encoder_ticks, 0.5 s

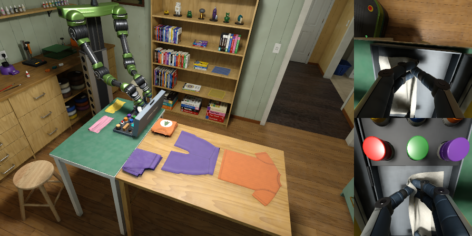R joints -4 31 59 15 -54 155, 715 -159 838, -1 0 -100, -92 -39 1, 0, tips 0 -6 146, 12 6 147, -12 4 147. L joints -26 30 61 -29 -64 -129, 656 -3 838, -1 0 -100, 95 31 -1, 0, tips 0 5 146, 12 -4 147, -12 -4 147. Torso joints 658. Base. Camera 1856 -1167 1895, -48 66 -58, 78 62 6
2008,2403,2723,2222,1438,3815,0,0,-6,146,12,6,147,-12,4,147,1756,2388,2748,1714,1323,575,0,0,5,146,12,-4,147,-12,-4,147,658,0,0,2048

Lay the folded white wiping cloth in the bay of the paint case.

2007,2401,2751,2217,1412,3823,0,0,21,129,12,-15,135,-12,-18,135,1756,2386,2775,1720,1299,561,0,0,-23,128,12,17,135,-12,19,135,658,0,0,2048
